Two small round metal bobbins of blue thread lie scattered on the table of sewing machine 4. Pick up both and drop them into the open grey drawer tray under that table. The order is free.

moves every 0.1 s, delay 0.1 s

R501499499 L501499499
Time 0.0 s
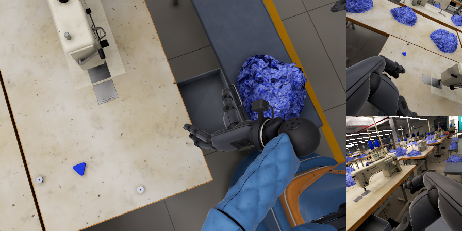C580 R617701343429561466449488585096t517487622i529606624m506607625r482607621e710731311 L521684284467562571566461564096t517513622i529394624m506393625r482393621e511635207

Lm500502500
Lm500519499r501511502
Lm500544486r504542495
L501498499i500501500m500555464r505563468
Lm500541458r504551450
Lm500518470r501523457
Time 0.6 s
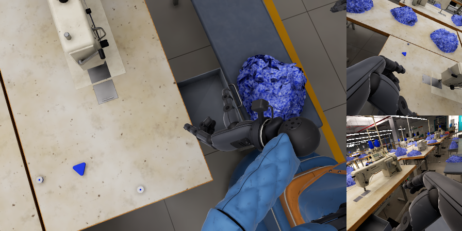C580 R617701343429561465449488585096t517487622i529606624m506607625r482607621e710731311 L521684284467562571566461564075t517513622i529395624m506447600r487450603e511635207

hold
Lm500501494r500501493
Li500501501m500500495r500499495
L496503501499500502500t500494502i499511502
L488509504496499504500t500489502i498516500
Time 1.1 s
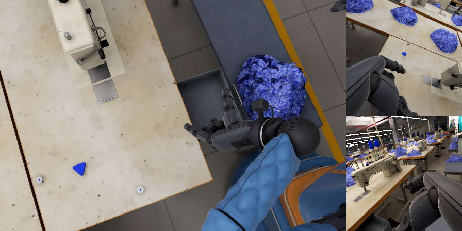C580 R617701343429561465449488585096t517487622i529606624m506607625r482607621e710731311 L521684284467562571566461564070t517513622i529396624m506456576r487460568e511635207

L479517503493498506500t500488501i499513498
L474525500492498508500t500489499i499510492
L472530493491498509500t500490494i499511486
L472534485491497509500t500488487i499511487
L473536478492497508500t500488485i499510492e496507503
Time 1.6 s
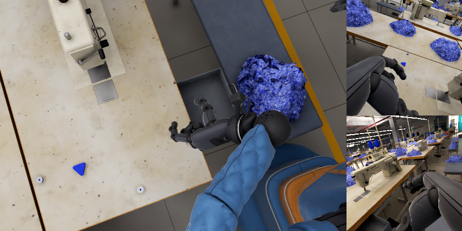C580 R617701343429561465449488585096t517487622i529606624m506607625r482607621e710731312 L506699283454566559568482572036t517491618i527422611m506456575r487460567e509639212

L476536473493498506500t500490490i500503498e496509497
L479535471494499505500t500491495i500504499
L480535468494499504500t500501501
L481535466495499503500t500499499i499506498m500500498r500500498
L483535466496499502500t500497499i500502500m500500499r500501500
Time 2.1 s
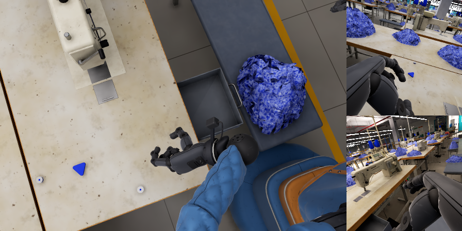C580 R617701343429561465449488585096t517487622i529606624m506607625r482607621e710731311 L494718268448568551567496574023t517482609i526428608m506456575r487460567e506646208

L485535465t500497498i500501500r500500499e499506489
L486534464498500499500t500498500i500499501m500500501r500500501
L486534463497500497500i500501500
L486535463497500493500t500497500i500503500m500500499r500500499
L487535464497501489500t500499500i500499500m500500501r500500501
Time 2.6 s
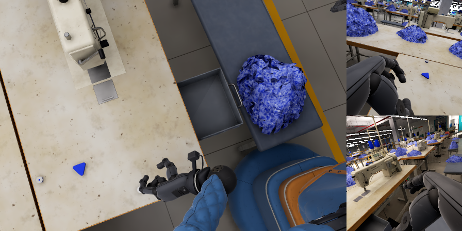C580 R617701343429561465449488585096t517487622i529606624m506607625r482607621e710731312 L484740248451573548567497574018t517478608i526431608m506456574r487460566e506648201

L488535466496501486500m500500501r500500501
L489534470495501487500m500500501r500500501
L490531477494500491500
L493525485494500494500
L495518493495500496500
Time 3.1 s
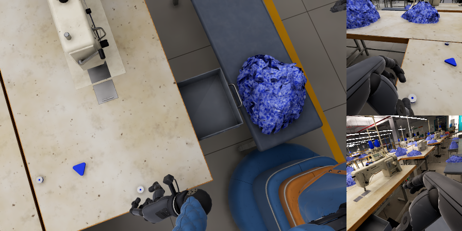C580 R616701343429561465449488585096t517487622i529606624m506607625r482607621e710731312 L478759234467585541567490573019t517478608i526429609m506456575r487460567e506650200

L497510498497500498500
hold
L501499499
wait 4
L502497499
hold
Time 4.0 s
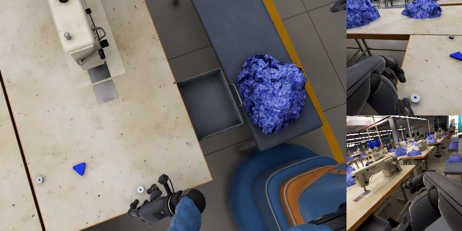C580 R617701343429561465449488585096t517487622i529606624m506607625r482607621e710731312 L477762233468586539567491574019t517478608i526429609m506456575r487460567e505652200

hold
L501499500
L499505502499500499500
L497512505498500498500
L496515506497500498500
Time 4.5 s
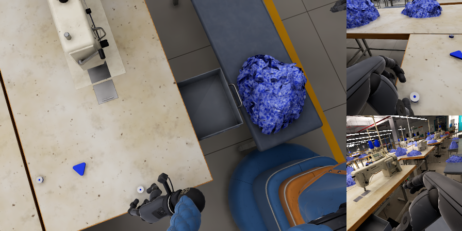C580 R617701343429561465449488585096t517487622i529606624m506607625r482607621e710731312 L476765234470588538567491574019t517478608i526429609m506456575r487460567e504655199

L496514506497500498500
L497512505
L498509504
L499506503
L499504502
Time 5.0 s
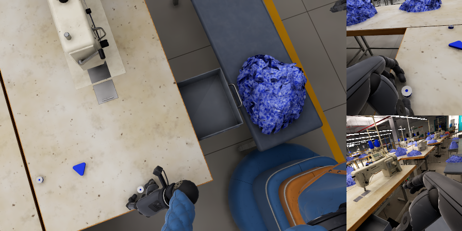C580 R617701343429561465449488585096t517487622i529606624m506607625r482607621e710731312 L474772237471589535567492574018t517478607i526429608m506456575r487460567e503665196

hold
Li500500501
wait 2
Lt500496501i500504501
hold
Li500504501
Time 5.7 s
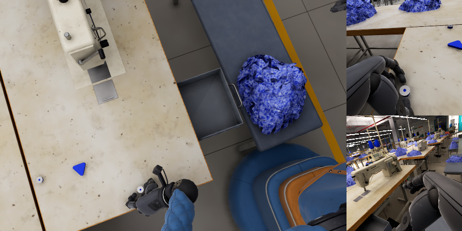C580 R617701343429561465449488585096t517487622i529606624m506607625r482607621e710731312 L474772238471589535567492574014t518475607i526433609m506456575r487460567e503666196

Lt500497500i500505500
hold
Lt499498500i499505500
L501501498t499497501i500504501
Li500504501
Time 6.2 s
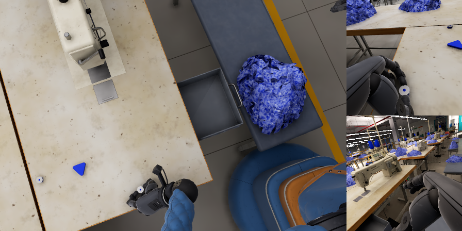C580 R617701343429561465449488585096t517487622i529606624m506607625r482607621e710731312 L474772238471589535567492574009t518473607i525439609m506456575r487460567e503666196

Lt499500500i500501499r500500499
Lt500498499i500502498m500500497r500500498
Lt500495498i500504496r500500497
Lt500496499i500504498m500500497r500500497
L501498498t500495499i500506498m500500497r500500497
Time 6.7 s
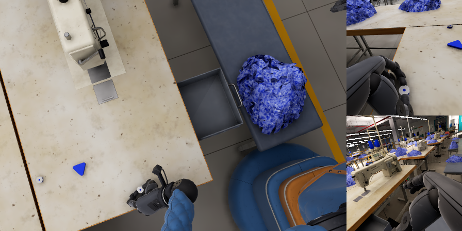C580 R617701343429561465449488585096t517487622i529606624m506607625r482607621e710731312 L474772238471589535567492574007t518471606i525439608m506456573r487460565e503666196

L501493498m500500497r500500497
L502487499t500497499m500500497r500500497
L502483501t500499500i500504499m500500497r500500497
L503482503i500503499m500500497r500499498
L504482504
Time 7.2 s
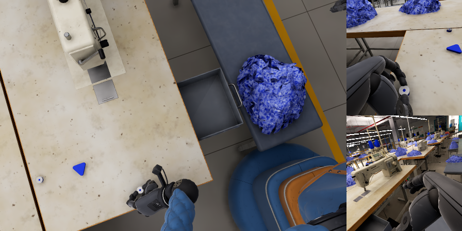C580 R617701343429561465449488585096t517487622i529606624m506607625r482607621e710731312 L474766238471589535567492574007t517471607i525439609m506456567r487459560e504659198

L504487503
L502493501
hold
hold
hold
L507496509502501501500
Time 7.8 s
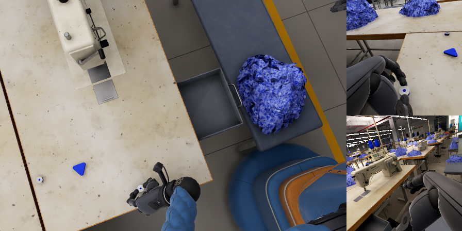C580 R617701343429561465449488585096t517487622i529606624m506607625r482607621e710731312 L475763239471589535567492574007t517471607i525439609m506456566r487459559e504656199

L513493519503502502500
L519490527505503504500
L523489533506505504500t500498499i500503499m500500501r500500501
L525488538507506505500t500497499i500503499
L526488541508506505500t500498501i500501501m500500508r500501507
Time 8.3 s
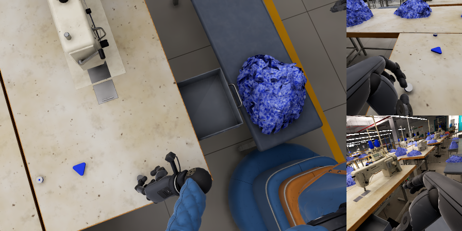C580 R617701343429561465449488585096t517487622i529606624m506607625r482607621e710731312 L484759253469584544572490569004t517469607i525443608m506456567r487459560e503667196

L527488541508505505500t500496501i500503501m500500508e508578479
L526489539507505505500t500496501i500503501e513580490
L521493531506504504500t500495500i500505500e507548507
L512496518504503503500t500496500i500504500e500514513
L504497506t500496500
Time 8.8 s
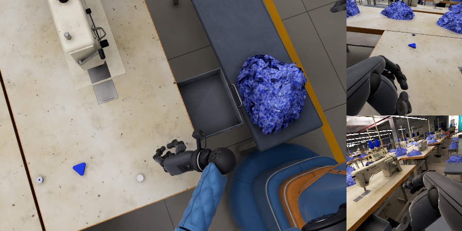C580 R617701343429561465449488585096t517487622i529606624m506607625r482607621e710731312 L496754273467576556578488562000t517464608i524448609m506456575r487460566e506695194

Lt500496500
Lt500496500
L499498496500499500500t500504500i501494500
L494497488498498499500t500510500i501488500
L488498478497497498500t500515500i502484500
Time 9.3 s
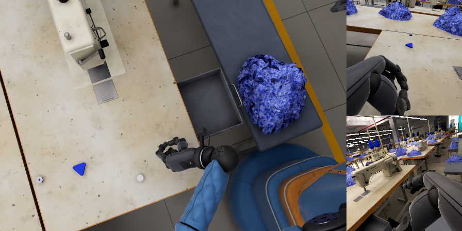C580 R617701343429561465449488585096t517487622i529606624m506607625r482607621e710731311 L496754272467576556578488562000t517463608i525446609m506456575r487460566e505691193

L482500470496496497500t500513500i501486500
L478502464495495496500i501492500
L476506460494495496500
L477509460493495496500
L480511465494495496500
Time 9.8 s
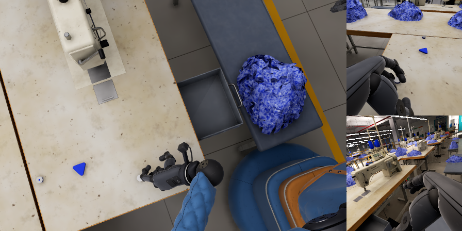C580 R617701343429561465449488585096t517487622i529606624m506607625r482607621e710731311 L484757254467582547572490569018t517477608i526430609m506456575r487460566e504665193

L484510472496495497500
L489508480497496498500
L494505487497498499500
L498501494
L500499498
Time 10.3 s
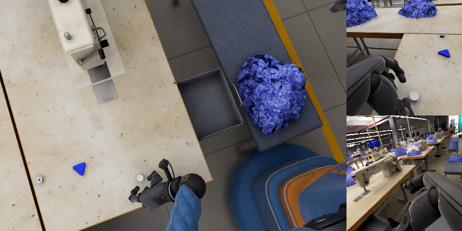C580 R617701343429561465449488585096t517487622i529606624m506607625r482607621e710731311 L477762243468587539567491574018t517477608i526430609m506456575r487460566e504661194

hold
hold
L499505502499500499500
L497512505498500498500
L496515506498500498500
L497514505498500498500
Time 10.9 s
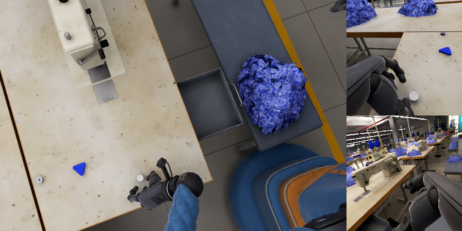C580 R617701343429561465449488585096t517487622i529606624m506607625r482607621e710731311 L476766244470588537567492574018t517477608i526430609m506456575r487460566e504668193

L497512505498500499500
L498509504
L498506503
L499504501
L500502500
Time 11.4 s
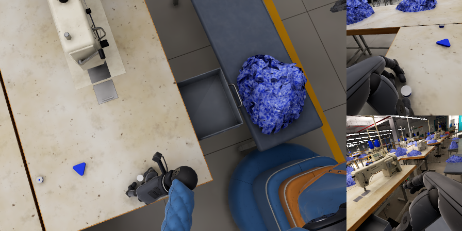C580 R617701343429561466449488585096t517487622i529606624m506607625r482607621e710731311 L474772246471589535567492574018t517477607i526430609m506456575r487460566e504677192

hold
Lt500501501
hold
Lt500498501i500502501
Lt500496501i500504501
Li500504500
Lt499497500i499505500
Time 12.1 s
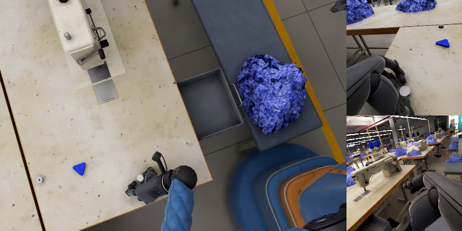C580 R617701343429561465449488585096t517487622i529606624m506607625r482607621e710731311 L474772247471589535567492574014t518475607i526433609m506456575r487460566e504677192

Li499505500
Lt499498500
Lt499497500i499505500
Lt499497501
Lt499500501i500501500
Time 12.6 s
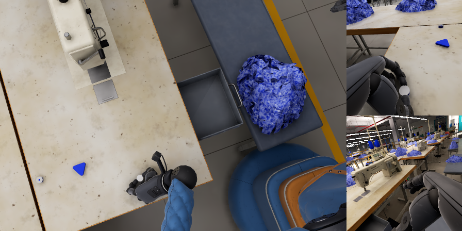C580 R617701343429561465449488585096t517487622i529606624m506607625r482607621e710731311 L473772247471589535567492574008t518472607i525439609m506456575r487460566e504677192

Lt500498500i500502499m500500498r500500499
Lt500496499i500504497m500500497r500500497
Lt500495499i500505497m500500497
Lt500495499i500506498m500500497r500500497
L501496498m500500497r500500497
L502490498m500500497r500500497
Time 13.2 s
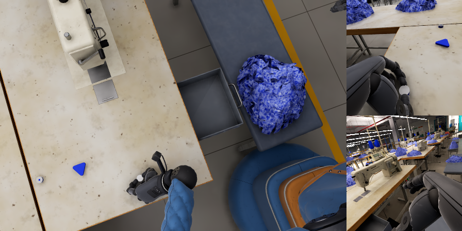C580 R617701343429561465449488585096t517487622i529606624m506607625r482607621e710731311 L474772247471589535567492574007t518471607i525439609m506456571r487460563e504677192

L502485500t500496499m500500497r500500497
L502482502t500498499i500503498m500500497r500500497
L503482503m500500497r500499498
L504484504m500500499
L503489503t501499499r500499501
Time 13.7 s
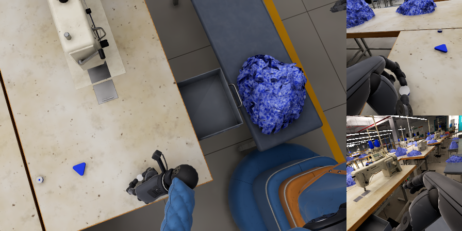C580 R617701343429561465449488585096t517487622i529606624m506607625r482607621e710731311 L474764248471589535567492574007t517471607i525439609m506456566r487459558e504669193

Lm500500501
hold
hold
L508496508502501501500
L515493518504503502500
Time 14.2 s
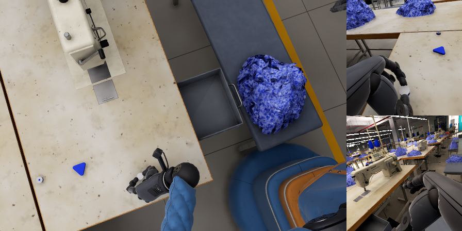C580 R617701343429561465449488585096t517487622i529606624m506607625r482607621e710731311 L475763249471589535567492574007t518471607i525439609m506456567r487458560e504670193

L521490527506504504500
L524488534507505505500
L528487538507506505500
L529487539508506505500
L524489533507504505500t500498499
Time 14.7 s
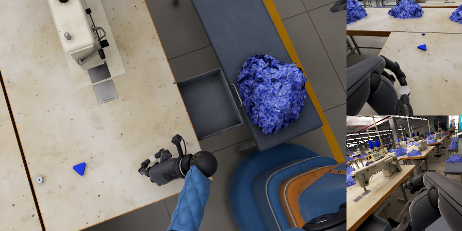C580 R617701343429561465449488585096t517487622i529606624m506607625r482607621e710731311 L488757266469582548574489567007t518471607i525439609m506456567r487458560e505689193

L518493524505503504500t500497499i499505498m500500499r500500499
L516495520504503503500t500498499i500504498e504523511
L515495519505503503500i500503499e499509517
L515495520505503503500t501499500r500500501e495499522
L516496521503504502500m500500501e494496526
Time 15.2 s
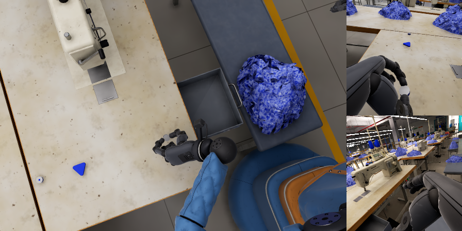C580 R617701343429561466449488585096t517487622i529606624m506607625r482607621e710731311 L497754280467575557578488561007t517471607i525439609m506456566r487458559e506699201

L516496521503503502500e494495526
L516496520503503502500e496496527
L519496526502504501500e500504531
L526499536500505500500e505516538
L530504542498506499500e510521544
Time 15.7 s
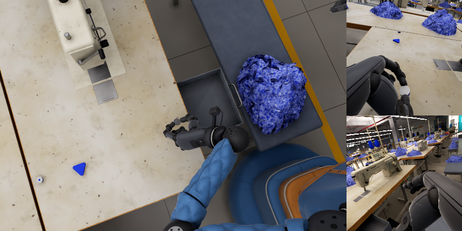C580 R617701343429561466449488585096t517487622i529606624m506607625r482607621e710731312 L505753292468571563582488556008t518472608i525439609m506456567r487458560e505698213

L531510543498507499500e513519546
L529518539498507500500e514514544
L527527535499506500500e515511541
L522535530499506499500t500498499e516509536
L517542523498506499500t500497498i500504498e515507530
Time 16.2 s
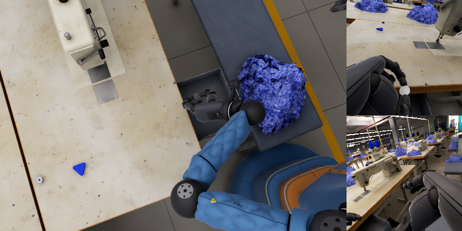C580 R617701343429561466449488585096t517487622i529606624m506607625r482607621e710731311 L521761314476573563588489546008t518472608i525439609m506456567r487458560e511707236

L512547515498506499500t500496498m500500499r500500499e514506526
L509550510499506499500i500505497m500499498r500499498e514506523
L505546506499506499500t501496498i500506497m500500497e513506519
L503539502499505499500t501495498m500499498r500499498e512506515
L501529500499504499500e510505511
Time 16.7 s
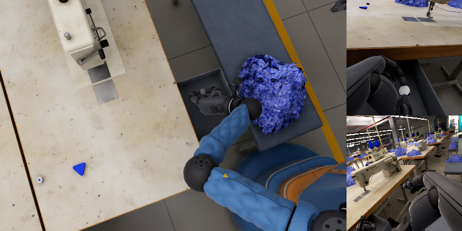C580 R617701343429561466449488585096t517487622i529606624m506607625r482607621e710731312 L527790323485576564593489536007t517471607i525439609m506456565r487457558e521712251

L501519499499503500500m500500499e508504507
L501510499e505503505
Lt501496499
Lt501498500i500504499
L500498499t501499500i500503499m500500502r500501501
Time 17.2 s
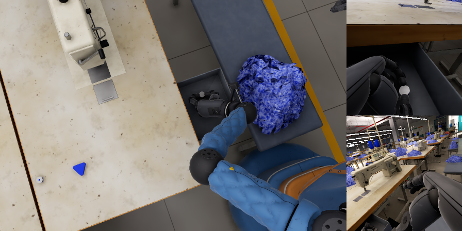C580 R617701343429561465449488585096t517487622i529606624m506607625r482607621e710731311 L528798323487576563594489532007t517471607i525439609m506455563r486457557e523713253

Lm500500503r500501502
hold
Lm500500502r500500502
L500499499
hold
L500499499
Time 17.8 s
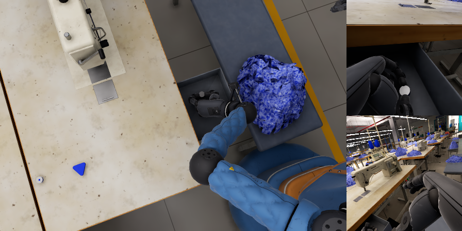C580 R617701343429561465449488585096t517487622i529606624m506607625r482607621e710731311 L528798323487576563594489533008t518472608i525439609m506455567r487458560e523713253

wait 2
Li500502499
Lt500499500i500501500
Lt500501500i500499500e501496504
Lt500502500i500499500
Lt500502500i500498500
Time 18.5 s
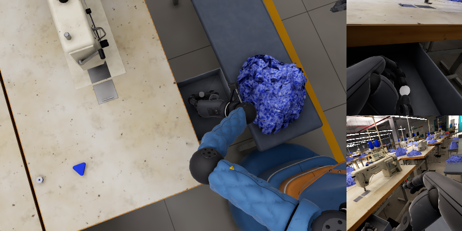C580 R617701343429561465449488585096t517487622i529606624m506607625r482607621e710731311 L527798323487576563594489533010t518473608i525438609m506455567r487458560e523712254

L501498499t500503500i500497500
Lt500506500i501493500m500500502r500501501
Lt500504500i501493500m500501504r500501504
Lm500500505r500501505
Lm500500505r500501505
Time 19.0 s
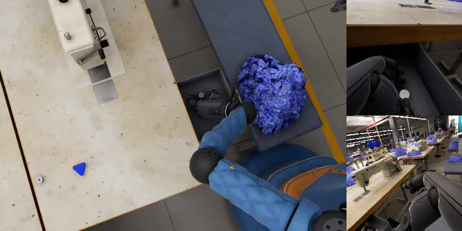C580 R617701343429561465449488585096t517487622i529606624m506607625r482607621e710731311 L528798323487576563594489533019t518478608i526430610m506456571r487459563e523712254

hold
Lm500500502
Le500496505
L500498499
L501497500m500500501
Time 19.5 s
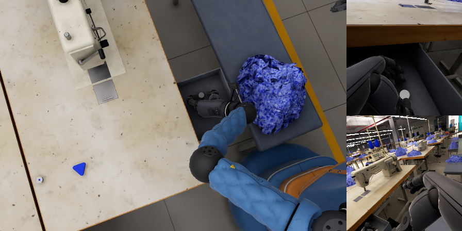C580 R617701343429561465449488585096t517487622i529606624m506607625r482607621e710732312 L528798323487576563594489533019t518478608i526429610m506456574r487460566e523711255

L501496499
L500493499
L500487499500499500500
L500479499500498500500
L499468499501497500500
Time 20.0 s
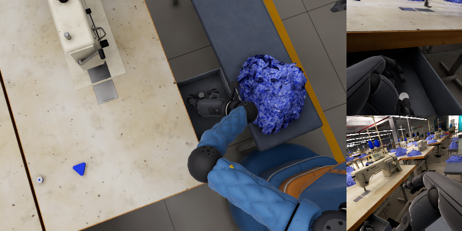C580 R617701343429561465449488585096t517487622i529606624m506607625r482607621e710731312 L528794323486576563594489533019t518478608i526429610m506456575r487460566e522709255

L497459498501497500500
L495453496501496500500
L493449494501496501500
L489448492501496501500
L485451490501495500500
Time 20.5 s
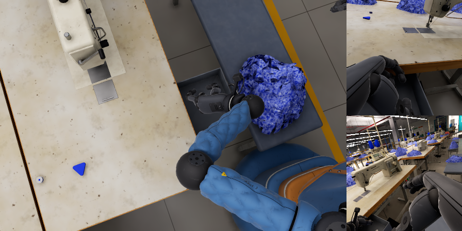C580 R617701343429561465449488585096t517487622i529606624m506607625r482607621e710732312 L524767320481575563591489540019t518478608i526429610m506456575r487460566e512696249

L480454487501495500500
L475457483501496501500e485475475
L470462480501496501500
L466469477501495501500
L462476475501495500500
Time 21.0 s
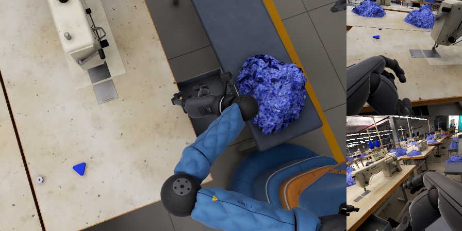C580 R617701343429561465449488585096t517487622i529606624m506607625r482607621e710731311 L511747312476574563588489547019t518478608i526429610m506456575r487460566e505685237

L459481474501496500500
L458486473501496501500
L457491472501495501500
L457495472501495501500
L457498471501496501500
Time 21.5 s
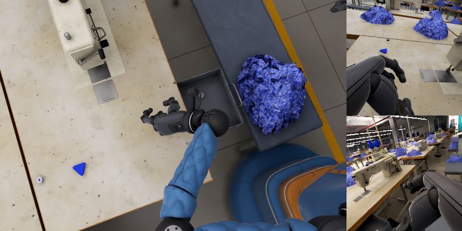C580 R617701343429561465449488585096t517487622i529606624m506607625r482607621e710731311 L485740296470573562583488555019t518478608i526429610m506456575r487460566e501679211

L457501471501496501500
L457503471501495501500
L458505472501495500500
L458505472501496500500
L458506471501496501500
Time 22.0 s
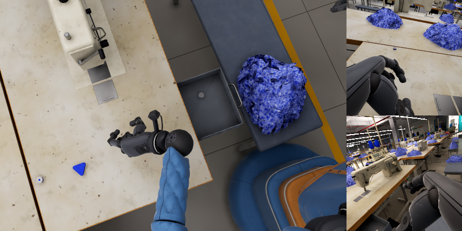C580 R617701343429561465449488585096t517487622i529606624m506607625r482607621e710731311 L460743281465572560578488561019t518478608i526429610m506456575r487460566e503678197

L458508471501496501500
L458509472501497501500
L458509472
L459510472500499500500
L460510473
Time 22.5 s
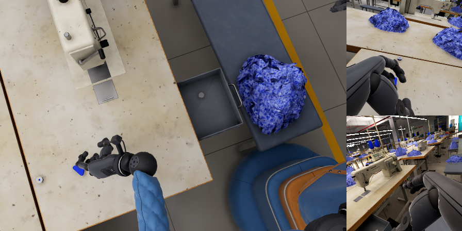C580 R617701343429561466449488585096t517487622i529606624m506607625r482607621e710731311 L436748266461571559576487564019t518478608i526429610m506456575r487460566e504677192

L465509476
L471507480
L479505485
L486502490
L494500494
